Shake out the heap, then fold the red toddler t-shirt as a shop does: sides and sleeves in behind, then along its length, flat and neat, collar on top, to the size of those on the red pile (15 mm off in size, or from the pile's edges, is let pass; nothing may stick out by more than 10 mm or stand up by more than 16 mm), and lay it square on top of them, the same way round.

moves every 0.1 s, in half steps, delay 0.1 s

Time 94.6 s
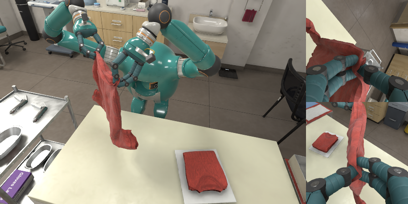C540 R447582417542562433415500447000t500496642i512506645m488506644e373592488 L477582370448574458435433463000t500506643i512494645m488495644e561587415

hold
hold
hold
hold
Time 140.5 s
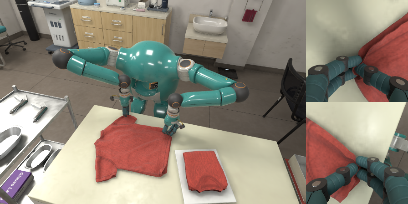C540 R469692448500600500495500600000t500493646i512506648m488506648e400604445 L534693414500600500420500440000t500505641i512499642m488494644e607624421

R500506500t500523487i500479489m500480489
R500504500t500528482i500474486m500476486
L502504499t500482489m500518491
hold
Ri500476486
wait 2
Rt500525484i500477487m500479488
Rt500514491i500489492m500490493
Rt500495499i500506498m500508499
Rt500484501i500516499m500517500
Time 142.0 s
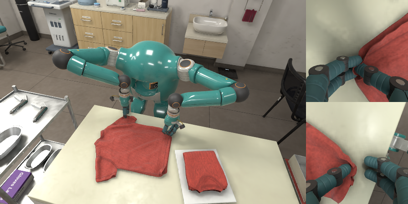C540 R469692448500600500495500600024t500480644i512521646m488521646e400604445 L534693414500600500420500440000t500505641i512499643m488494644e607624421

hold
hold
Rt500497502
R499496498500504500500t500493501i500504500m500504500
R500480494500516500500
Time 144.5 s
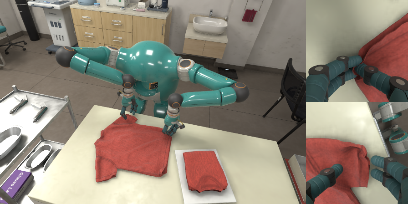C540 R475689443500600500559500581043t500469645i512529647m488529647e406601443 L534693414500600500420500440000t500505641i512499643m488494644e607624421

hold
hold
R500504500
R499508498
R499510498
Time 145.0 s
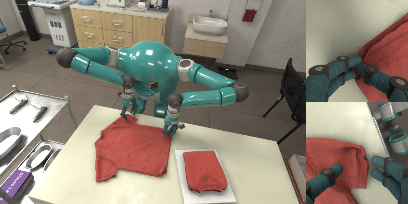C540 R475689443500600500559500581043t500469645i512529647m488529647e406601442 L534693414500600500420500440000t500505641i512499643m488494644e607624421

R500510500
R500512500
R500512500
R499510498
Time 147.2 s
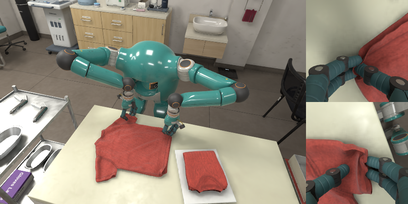C540 R474693442500600500558500581017t500484642i512518644m488519644e406603442 L534693414500600500420500440000t500505641i512499643m488494644e607624421

R499502496t500505500i500494499m500493499
R499504496t500499503i500499501m500499501
R497506497t500496504i500500502m500500502
R496506495t500495504i500501502m500501502
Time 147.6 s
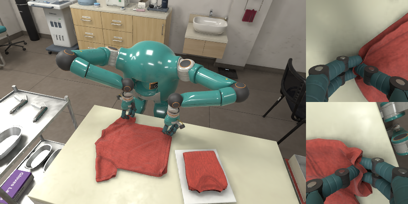C540 R474693441500600500559500581000t500495639i512509643m488510643e406604442 L534693414500600500420500440000t500505641i512499643m488494644e607624421

R496506495
R496506493t500495503i500501502m500501502
R494506493t500497502i500500501m500500501
R494506493t500501501i500497500m500497500
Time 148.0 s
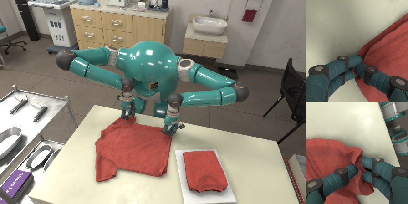C540 R474693441500600500558500581001t500493642i512511645m488511645e405604442 L534693414500600500420500440000t500505641i512499643m488494644e607624421

Rt500504499i500494498m500494498
R495506495t500509496i500489496m500490496
R496504495t500512494i500487495m500488495
R497504497t500517490i500483493m500484493
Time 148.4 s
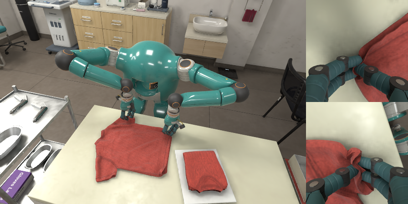C540 R473693440500600500558500581000t500495641i512508644m488509644e404604442 L534693414500600500420500440000t500505641i512499643m488494644e607624421

Rt500518489i500483492m500483492
Rt500519489i500482492
Rm500483492
hold
Ri500482491
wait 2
R497486497498492501500 L499492498500490500500
R496466495498486501500 L499482496500480500500
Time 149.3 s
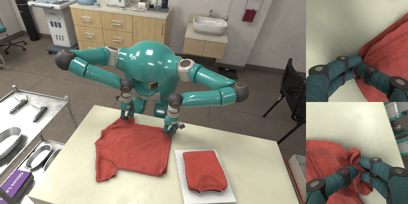C540 R473693440500600500558500581000t500496642i512508645m488507644e404604442 L534693414500600500420500440000t500505641i512499643m488494644e607624421

R497458490500484500500 L499476496500476500500
R497460488500484500500 L501478496500476500500
R496460485500484500500 L500480494500476500500
R495462481500484500500 L500482492500476500500
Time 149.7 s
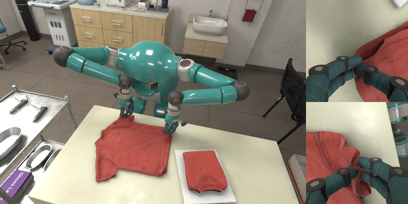C540 R472685438500600499549500587000t500496642i512508645m488507644e402600445 L533689413500600500431500427000t500505641i512499643m488494644e607622421

R493466475500486500500 L499484488500476500500
R491468469500486500500 L498486486500476500500
R493474467501484502500 L496488485500476500500
R492482465501484502500 L496490485500476500500
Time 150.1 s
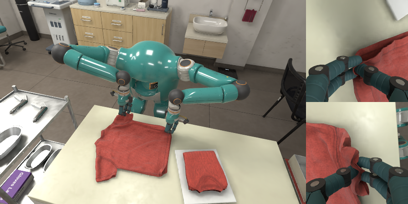C540 R471677432500600499539500592000t500496642i512508645m488507644e400598448 L533685411500600500446500416000t500505641i512499643m488494644e607621421

R490488463500484500500e499498502 L498492484500476500500
R490494463500484500500 L498494484500476500500i500512493
R492496463500484500500 L496496485500476500500
R492498463500486500500 L496498485500476500500
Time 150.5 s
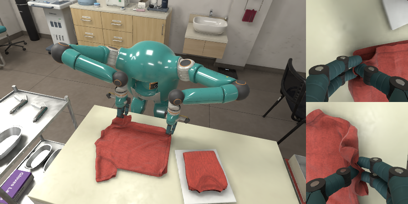C540 R468674424500600500527500596000t500496642i512508645m488507644e399598448 L533683407500600500462500407000t500505641i512499643m488494644e606620420

R492498463498486501500 L497498482500474500500
R492500463498484501500 L497500482500474500500
R492506463500484500500 L495502483500476500500e490494494
R491512461500484500500 L496506485499476498500
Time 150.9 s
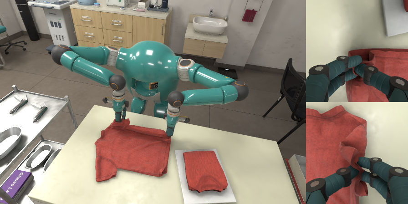C540 R467673416500600499515501599000t500496642i512508645m488507644e400600447 L532683403500600500481500402000t500505641i512499643m488494644e604621419

R491518461500484500500 L496506485500476500500
R492522463500484500500 L496508485500476500500
R493526467500484500500 L498510484500476500500
R494526471498482499500 L498510486500474500500
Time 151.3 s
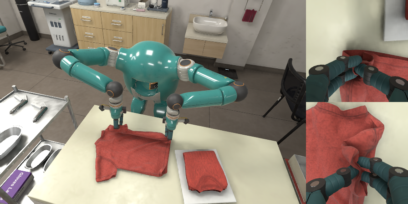C540 R465677408500600500503500600000t500496642i512508645m488507644e401605444 L531684400500600500499500400000t500505641i512499643m488494644e602621418

R494528473498482499500 L497512488500474500500
R493530475500484500500 L497512488500476500500
R493532477500484500500 L497512488500476500500
R496532480500484500500e508512491 L498512492500478500500
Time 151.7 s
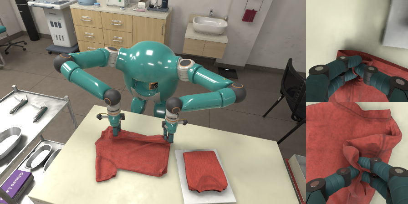C540 R463683401500600500490500599000t500496642i512508645m488507644e401610442 L530687397500600500519500402000t500505641i512499643m488494644e601622417

R497520490500490500500e507506494 L499508496500486500500
hold
R500500500
hold
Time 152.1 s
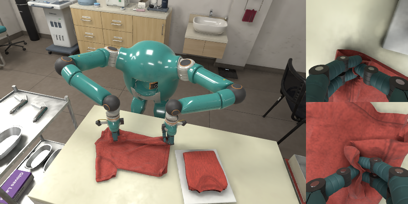C540 R463688399500600500482500598000t500496642i512508645m488507644e402612441 L530688396500600500529500404000t500505641i512499643m488494644e601623416

hold
R499500498513500502500 L501500496509500504500
R501502496526500505500 L500500492520500505500
R502502493533500505500 L500502492524500506500
R500502494532500503500 L498504492524500506500
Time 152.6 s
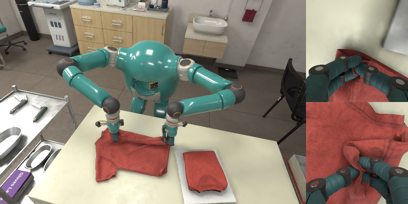C540 R463688399499600509482491598000t500496642i512508645m488507644e406613439 L530688395498600507529508405000t500505641i512499643m488494644e600623416

R500502494532500503500 L498502494524500506500
R500502494533500505500 L500502494524500506500
R500502494531500506500 L500502492524500506500
R501504496528500504500 L500502492522500504500
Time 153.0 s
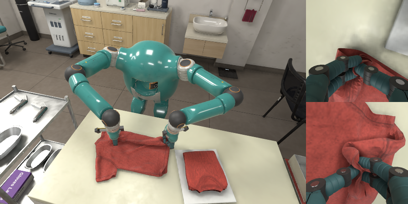C540 R463688398496594534483466593000t500496642i512508645m488507644e416619433 L530689394494596526529526408000t500505641i512499643m488494644e598626414

R501502498517500501500 L499502496513500502500
R500500500506500500500
hold
L500500500500500500500
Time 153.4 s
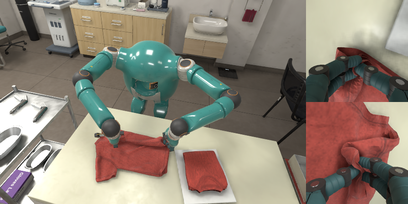C540 R463688397494588547484453587000t500496642i512508645m488507644e423623431 L529689393492593536528537411000t500505641i512499643m488494644e596628413

hold
hold
R499500498t500514493i500486494m500487495 L499500498t500487493i500508496m500513494
R501502496t500509496i500490496m500491497 Lt500492497i500504499m500509497
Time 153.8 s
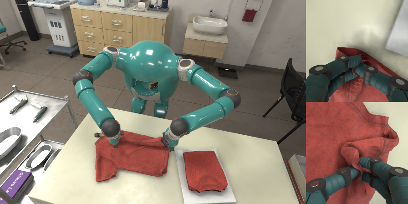C540 R463688397494588547484453587000t500496642i512508645m488507644e423623431 L529689393492593536528537411000t500505641i512499643m488494644e596628413

R501502496t500507497i500492497m500493497 L501500496t500494498i500502499m500507498
R501502496t500501500i500497499m500498499 L501500496t500499501i500497501m500502500
Rt500490503i500506501m500507501 L499502496t500510503i500487503m500493501
R499502496i500505501m500506501 L499502496t500509503i500489503m500494501
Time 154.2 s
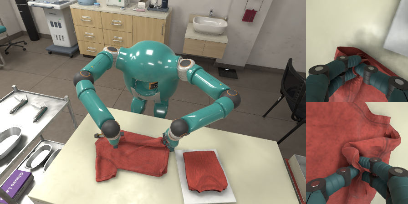C540 R463689396494588546484453587000t500495643i512508645m488508645e424623430 L530689392492593536528537411000t500506643i512497644m488493645e596628413

R499500496t500485502i500511501m500511501 L501500496t500515503i500484502m500488501
R501500496t500491501i500508501m500508501 L501500496t500509501i500491501m500491501
Lt500505500m500494500
Rt500499500i500502500m500501500 Lt500501500m500498500
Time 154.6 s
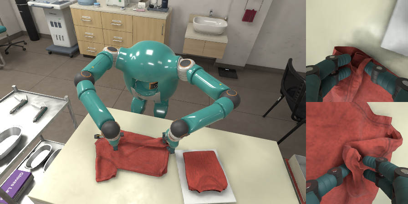C540 R463689396494588546484453587020t500480645i512518647m488518646e425624430 L530689392492593536528537411021t500519645i512482647m488482647e595629412

hold
hold
hold
hold
R497500476496500499500t500499500i500501500m500502500 L498500484t500501500i500499500m500499500
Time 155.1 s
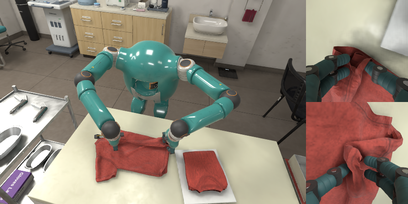C540 R463689396494588546484453587021t500480645i512519647m488518646e425624430 L530690392492593536528537411022t500520645i512481647m488481646e595629412

R495500454491500498500t500497500i500503500m500503500 L496498470496500499500t500503500i500497500m500497500
R497498451487500499500 L495494468493502498500
R497492459485500498500t500497500i500503500m500503500 L494488473491504498500t500503500i500497500m500497500
R498478470480500497500 L494476479487504499500
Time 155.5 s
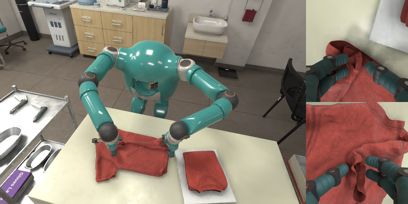C540 R462688387495591540484460590026t500478645i512521647m488521646e430625429 L529689386493594533527534410027t500522646i512479647m488479646e592629411

R497462476476500496500t500497500i500503500m500503500 L495462481483506499500t500503500i500497500m500497500
R496450480474500497500 L495450483480508497500t500502500
R495446483475500499500t500498500i500502500m500502500 L496444485481510499500t500502500i500498500m500498500
R494448485480500497500 L498446484485512498500
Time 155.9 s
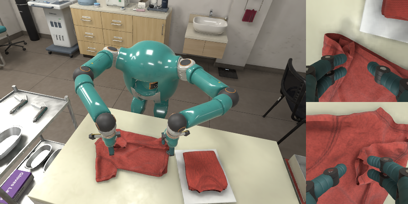C540 R461680381497597523483476596032t500475645i512524647m488524647e425618431 L527680381496598521523522405032t500525646i512476647m488476646e591625411

R490450488485500498500t500499500i500502500m500502500 L497450482487512499500t500502500i500498500m500498500
R488454489489500499500t500499500 L495452483489512499500t500501500i500499500
R487454491489500499500t500498500 L495454483491514498500t500501500i500498500
R486454494491500498500i500501500 L495454483491514498500t500501500i500499500
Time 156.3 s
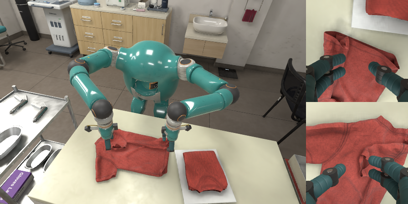C540 R459669378498599512483487598035t500474645i512526647m488526647e420610434 L527668377498599512514513402035t500527646i512475647m488474647e590619411

R486452494491500498500i500501500m500501500 L497454482489514499500t500502500i500499500m500499500
R484454496491500498500t500499500i500501500 L497452482490514501500t500501500e490474501
R482452497489500499500t500499500i500502500m500502500e484468517 L498452484492514500500t500501500i500499500m500498500e490472501
R479452500489500499500i500501500 L498452484491514498500t500501500
